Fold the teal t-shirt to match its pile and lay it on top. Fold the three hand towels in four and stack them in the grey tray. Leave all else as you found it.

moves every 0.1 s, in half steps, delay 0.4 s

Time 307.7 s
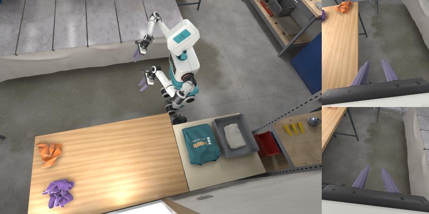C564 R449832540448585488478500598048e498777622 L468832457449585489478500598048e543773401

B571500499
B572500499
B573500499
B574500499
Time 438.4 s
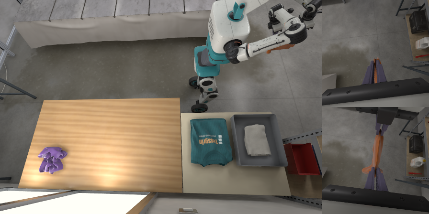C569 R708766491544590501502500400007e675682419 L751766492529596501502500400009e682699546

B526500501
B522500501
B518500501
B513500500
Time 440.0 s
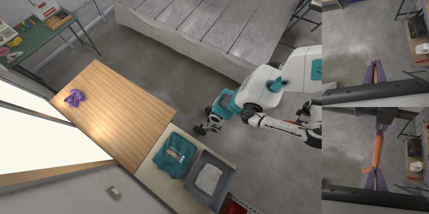C571 R754745294535590472439500421007e680661261 L789745268523596482439500421009e768679353

R497500499500502500500 B505499439
L499500498 B505500435
B504500431
B505500428
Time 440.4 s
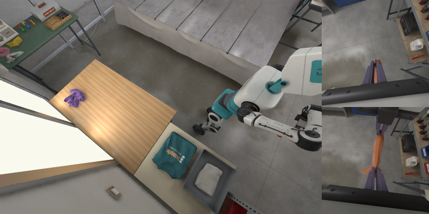C571 R747745283531590469430500429007e670661259 L778745253521596480430500428009e767679341

L497498499 B505500425
B506499422
L500500500498502501500 B506499419
R498498501500502500500 B506500418
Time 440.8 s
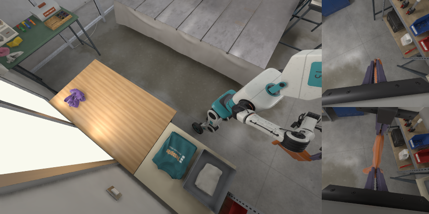C571 R728745265523590462415500447007e646661259 L752746229516596476416500446009e760679314

R500498500 B505500417
L500498500499502498500 B505499417
B506499418
L498500501 B506500419
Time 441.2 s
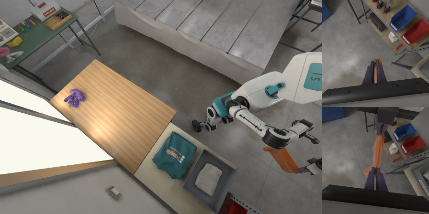C571 R705745251514590458405500469007e623661265 L719746210509596472405500469008e748679291

B506500420
B505500421
B505500424
B505499427
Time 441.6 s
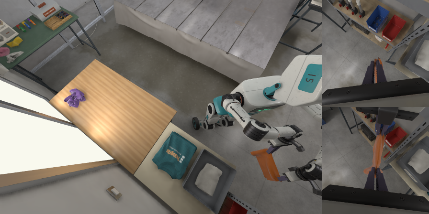C571 R681745244504590456400500491007e607661274 L685745200503596471400501491008e734679275

B505499431
B505500435
B504500439
L502500499 B504500444
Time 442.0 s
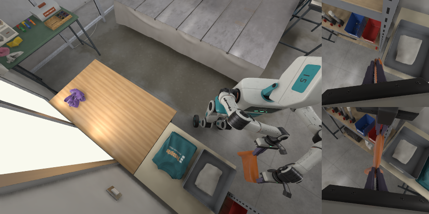C571 R651745242492590456402500518007e587661293 L644745199495596471402501518008e708679257

B504500450
R502500499 B503500456
L501500497 B502500462
B502500468
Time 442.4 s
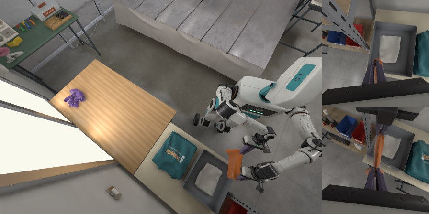C571 R632745245484590459406500535007e579661304 L617745204490596472406501535008e694679251

B502500474
L502500499 B502500480
B501500487
R502500499 L501498497
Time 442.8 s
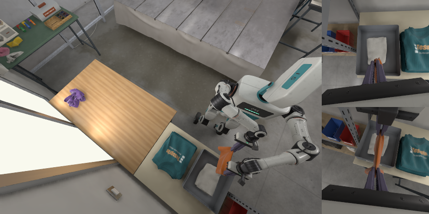C571 R616745250478590461413500549007e572661318 L595745212486595474413501549008e677679247

hold
L502500499
hold
hold
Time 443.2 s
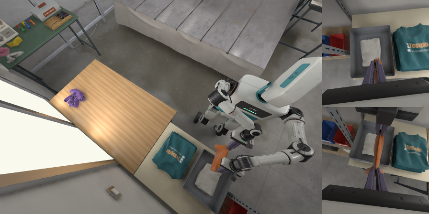C571 R611745253476590463416500554007e571661322 L588746216485595475415501553008e673678246

hold
hold
hold
hold
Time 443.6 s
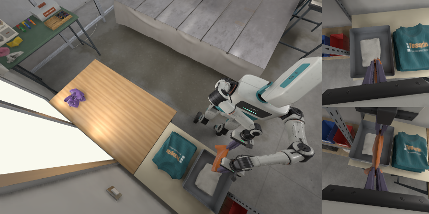C571 R611745253476590463416500553007e571661321 L588745216485595475415500553008e673678246

hold
hold
hold
hold
